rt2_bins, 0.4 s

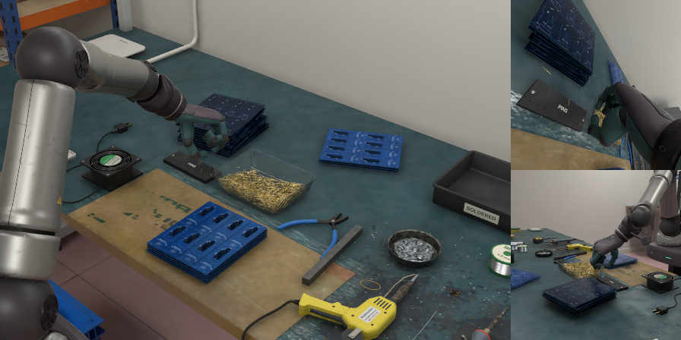R 636 198 46, 0 -35 -94, 99 -13 5, 4, tips 18 33 106, 18 61 108, 6 43 74, -10 40 66, -21 39 60. Base. Camera -263 -746 821, 63 57 -53, 67 -74 -1

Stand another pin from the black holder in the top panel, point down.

0 130 130 113 128 127 127 244 128 128 128 128 128 128 128 128 128 128 128 128 128 128 128 128 128 128
